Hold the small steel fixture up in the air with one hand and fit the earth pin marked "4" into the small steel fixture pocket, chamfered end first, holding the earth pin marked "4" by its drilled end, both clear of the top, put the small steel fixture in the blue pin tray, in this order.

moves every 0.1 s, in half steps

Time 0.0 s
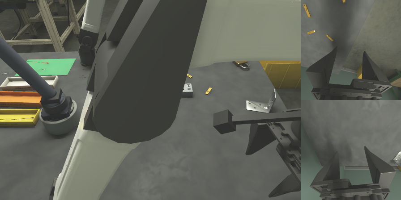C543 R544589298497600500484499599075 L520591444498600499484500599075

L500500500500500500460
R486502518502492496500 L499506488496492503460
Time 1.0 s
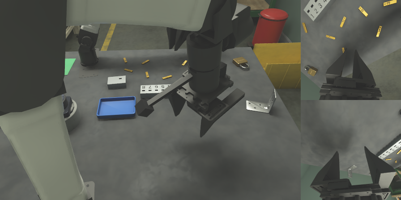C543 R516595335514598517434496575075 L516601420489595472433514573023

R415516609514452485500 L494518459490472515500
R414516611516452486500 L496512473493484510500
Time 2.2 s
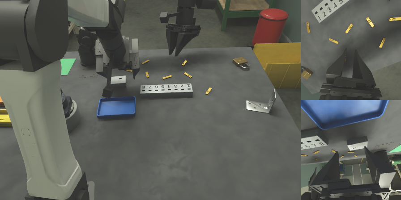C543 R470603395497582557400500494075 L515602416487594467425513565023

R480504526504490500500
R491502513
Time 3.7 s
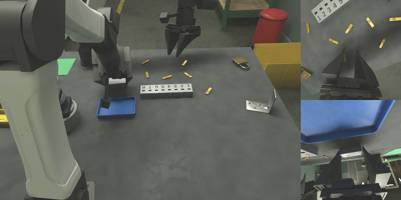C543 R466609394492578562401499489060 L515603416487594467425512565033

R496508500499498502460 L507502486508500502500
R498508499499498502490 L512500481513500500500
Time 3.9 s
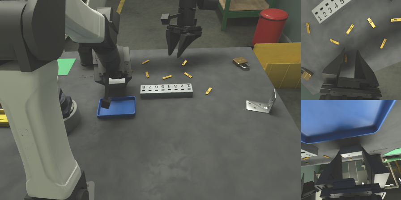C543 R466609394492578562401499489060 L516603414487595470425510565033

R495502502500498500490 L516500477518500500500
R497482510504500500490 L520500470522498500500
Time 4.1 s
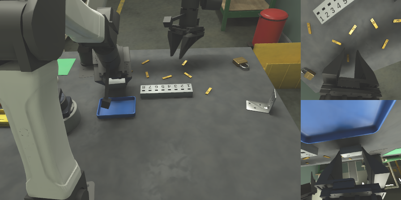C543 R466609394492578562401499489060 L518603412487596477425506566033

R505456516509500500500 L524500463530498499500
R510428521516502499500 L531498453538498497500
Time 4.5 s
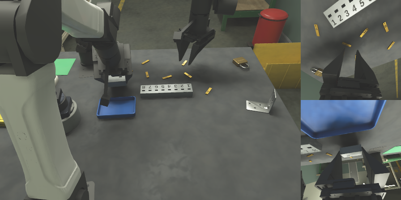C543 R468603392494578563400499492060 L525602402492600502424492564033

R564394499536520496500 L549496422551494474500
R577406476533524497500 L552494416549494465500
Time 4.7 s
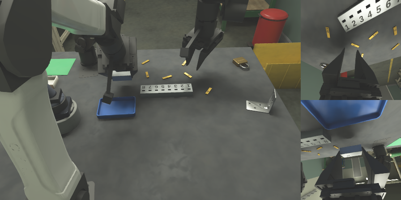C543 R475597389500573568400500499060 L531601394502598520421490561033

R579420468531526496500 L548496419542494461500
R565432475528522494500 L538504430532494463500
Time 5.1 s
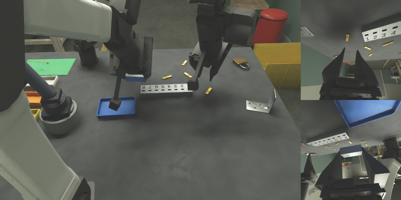C543 R485592380509570571401501512060 L538602382523590538417497556033

R515446519522504496500 L508522484507500490500
L504518493
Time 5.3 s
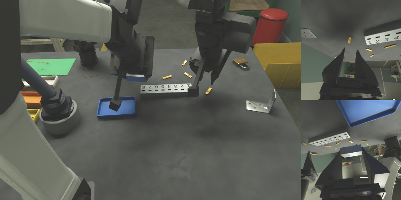C543 R486592379510569571401501514060 L539604380526587541417499556033

R507452526521500495500 L503512499
hold
hold
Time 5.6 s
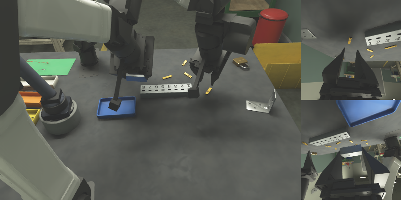C543 R486592379510569571401500514060 L539604380526587541417499556033

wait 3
L504518502503498499488
L505528503
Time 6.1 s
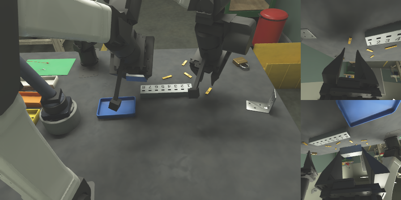C543 R486592379510569571401500514060 L539604380526587541417499556033

L505536503
L506536501500498500500
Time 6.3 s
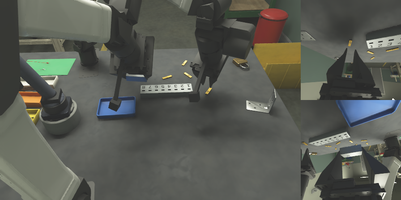C543 R486592379510569571401500514060 L540608380527587542417499556021

L508536502
L505532503
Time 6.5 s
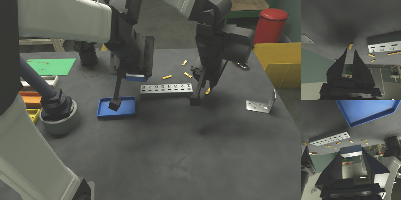C543 R486592379510569571401500514060 L540611380527587542417499555021

L503528504
L502524505
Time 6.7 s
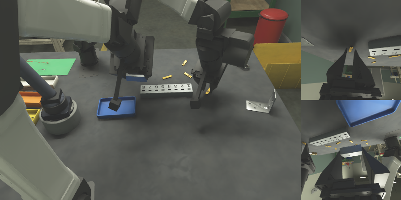C543 R486592379510569571401500514060 L541613380527587542417499555021

L502522505
L501518503
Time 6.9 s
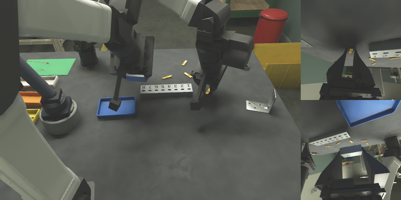C543 R486592379510569571401500514060 L541614380527587541417499555021

L501516503
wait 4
L501516503502500501492
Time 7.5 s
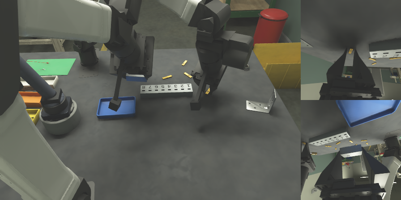C543 R486592379510569571401500514060 L541614380527587541417500555021

L501514503502500501479
hold
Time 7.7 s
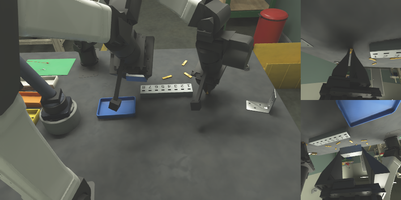C543 R486592379510569571401500514060 L541614380527587541417500555007

hold
L500516504
L500512504501498503500
L495498504498498504500
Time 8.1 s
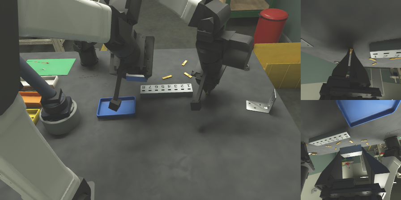C543 R486592379510569571401500514060 L541614380527587541416500555007

L491480504496498507500
L476462508486496515500
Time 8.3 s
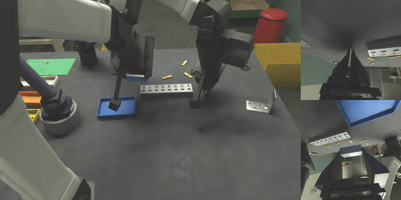C543 R486592379510569571401500514060 L539612381523589540416497554007

L461448511475492523500
L443442516462488530500
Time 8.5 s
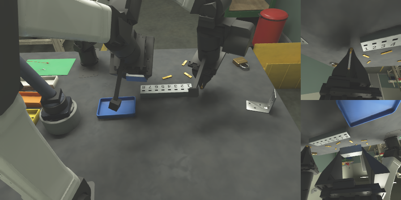C543 R486592379510569571401500514060 L535608382513594532415495552007

L430442514456486534500
L424444513451484534500
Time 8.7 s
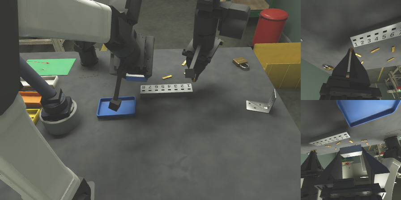C543 R486592379510569571401500514060 L528602384501599517413492548007

L422446512449484535500
L424446513446484531500
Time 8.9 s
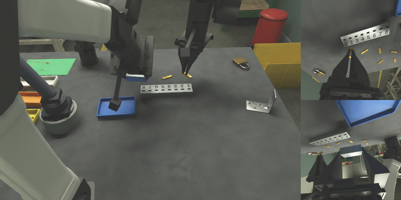C543 R486592379510569571401500514060 L522599384491600503411491545007

L425444511446482526500
L425440511443480523500
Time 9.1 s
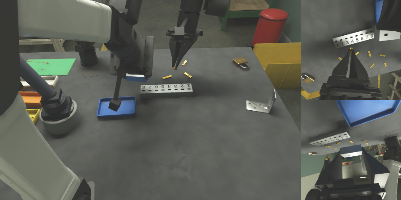C543 R486592379510569571401500514060 L513592386481596479409490540007

L425440511443478520500
L428442513441476515500
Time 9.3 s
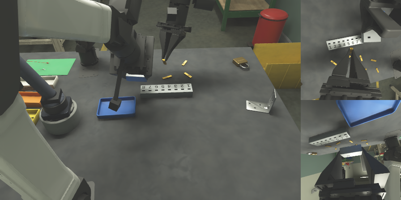C543 R486592379510569571401500514060 L505587387477588459407491534007

L431444512443476511500
L436450508445476506500
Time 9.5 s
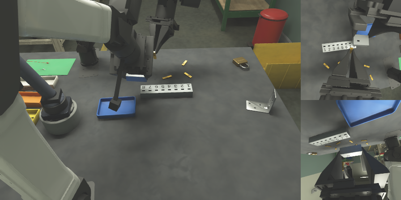C543 R486592379510569571401500514060 L500583388477580445405493529007

L441458501449476503500
L454478485462482501500
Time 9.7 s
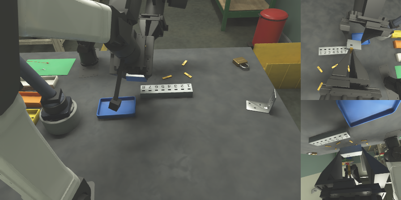C543 R486592379510569571401500514060 L494578388481569430403496522007

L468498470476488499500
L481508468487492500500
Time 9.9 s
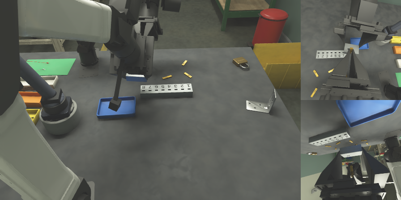C543 R486592379510569571401500514060 L490578385485561422402498517007

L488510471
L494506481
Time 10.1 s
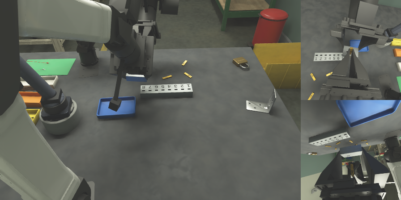C543 R486592379510569571401500514060 L489579382486560421401498517007

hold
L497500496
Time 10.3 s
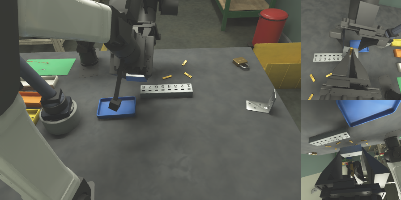C543 R486592379510569571401500514060 L489580382486560421401498517007

hold
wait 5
L501508494490500502500
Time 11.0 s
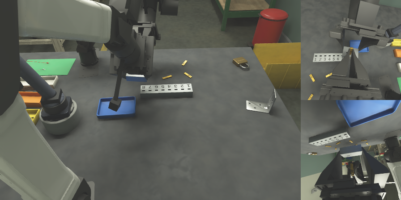C543 R486592379510569571401500514060 L489580382485560421401498517007

L503518490482500504500
L502520487479502505500
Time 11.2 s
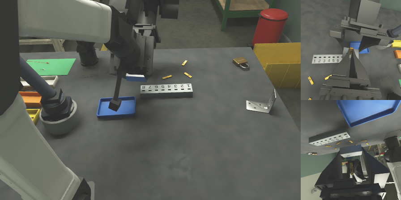C543 R486592379510569571401500514060 L490581381485556418401498517007

L502516487483502503500
L501512489486502502500
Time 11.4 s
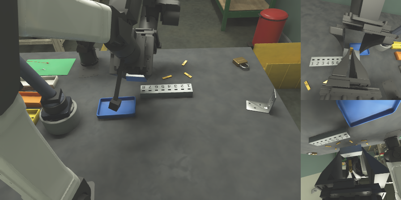C543 R486592379510569571401500514060 L490583380484550415402498518007

L501508494490500502500
L500508496
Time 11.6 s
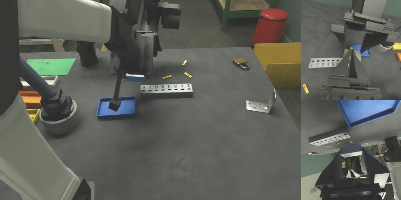C543 R486592379510569571401500514060 L490584379484548414402498518007

L501506498
L500506500
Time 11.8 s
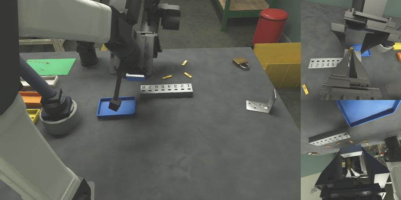C543 R486592379510569571401500514060 L490584379484547413402498517007

hold
hold
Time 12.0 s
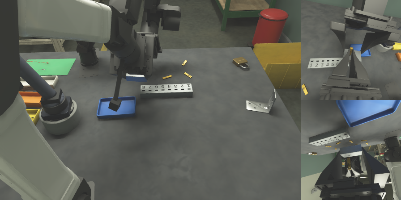C543 R486592379510569571401500514060 L490585379484547413402498517007

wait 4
L500504500
L502506501
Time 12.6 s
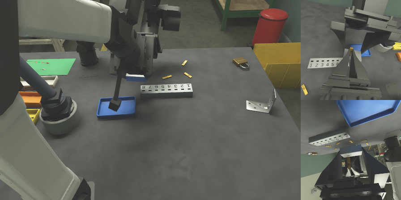C543 R486592379510569571401500514060 L490585379484547413402498517007

L500508500
hold
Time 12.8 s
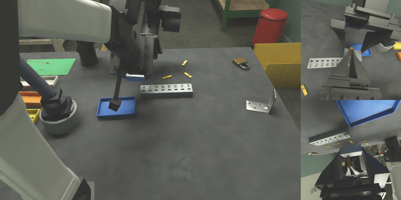C543 R486592379510569571401500514060 L490586380483547413402498518007

L500504500497498501500
L499504502
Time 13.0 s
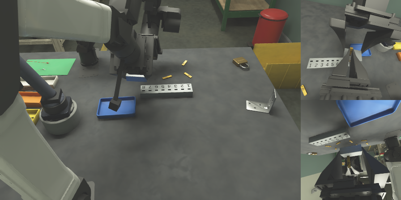C543 R486592379510569571401500514060 L490586379484546413401498517007

L499504502
L501504503
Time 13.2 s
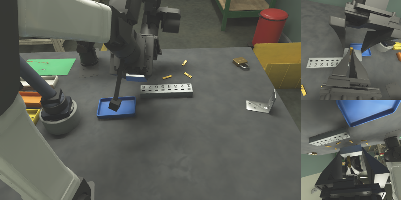C543 R486592379510569571401500514060 L490586380484546413401497517007

L502506501
L502506501
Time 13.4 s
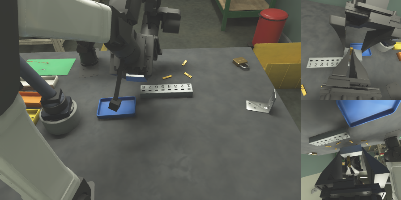C543 R486592379510569571401500514060 L490586380484546413401498517007

L501508503500494500500
L501510503500492500500
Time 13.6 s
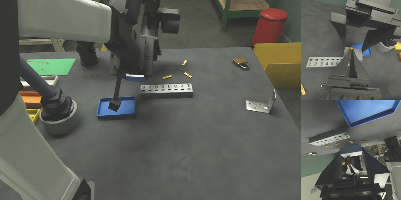C543 R486592379510569571401500514060 L491587380486546412401498515007

L501512503502496501500
L501518503506504501500
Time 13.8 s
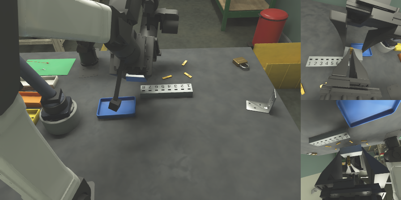C543 R486592379510570571401500514060 L490588380486546412401497514007

L499522502509510500500
R510452530 L500526504511512501500
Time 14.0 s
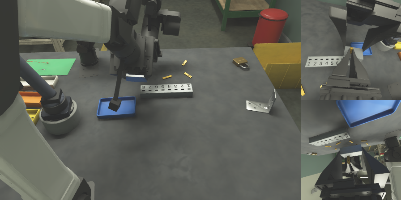C543 R486592379510570571401500514060 L490589380483547413402497518007

L501522507507506499500
L502520510505498498500
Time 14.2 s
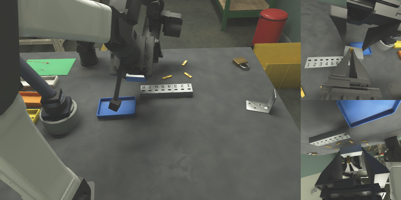C543 R486592379510570571401500514060 L491589380482546413402497519007

L501520507504496500500
L499520506504496500500
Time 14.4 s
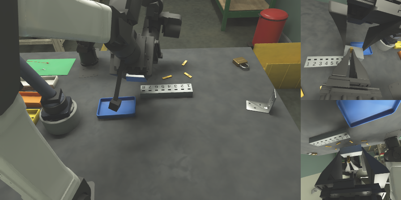C543 R486592379510569571401500514060 L491590380483545413402497517007

L500516504507498499500
L498518504513500497500
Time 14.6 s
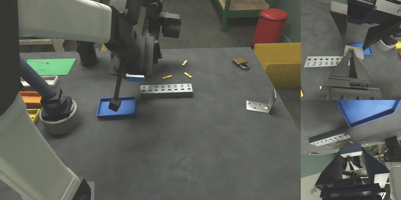C543 R486592379510570571401500514060 L491590380484545412401497517007

hold
hold
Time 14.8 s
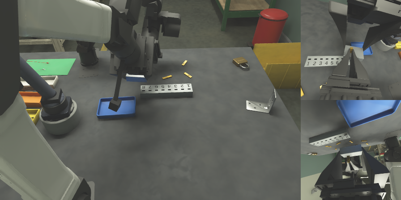C543 R486592379510570571401500514060 L490590380484546413401497517007

hold
L500508500505502498500
L502500496502502496511
L504498497
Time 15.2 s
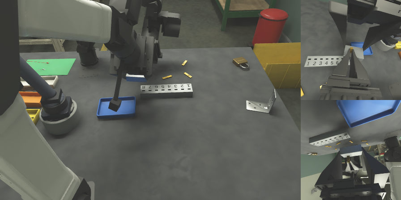C543 R486592379510570571401500514060 L490589380483546413402497517011

hold
L503500499502500496500
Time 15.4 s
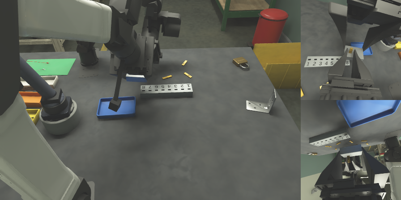C543 R486592379510570571401500514060 L490589380483546413402497517018

L504498502
L504494511
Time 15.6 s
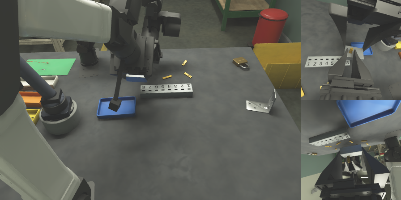C543 R486592379510570571401500514060 L491589380484546413401497517018

R504454527 L505486521
R486466513516492495500 L510476534
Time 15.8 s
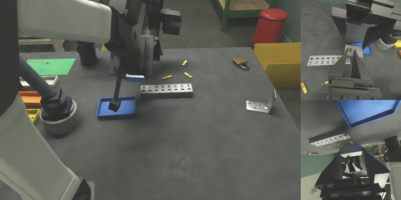C543 R485592378510570571401500513060 L491587382484546413402498517018

R467480494509484496500 L510470543
R447494480504478497500 L507472539
